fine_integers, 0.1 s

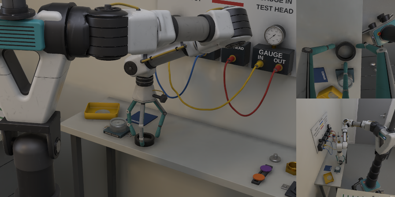R 463 -229 21, 0 0 -100, -49 87 0, 82, tips 0 -47 199, 40 23 199, -41 24 199. Base. Camera -1067 -453 841, 91 13 -40, 14 -99 0
46251,-22889,2092,7977,-30355,-46,8155,0,-4742,19913,4021,2339,19890,-4132,2361,19931,0,0,0

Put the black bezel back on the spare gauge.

46174,-22906,1516,7977,-30382,-49,8192,0,-4764,19915,4056,2350,19893,-4180,2415,19947,-7,14,1
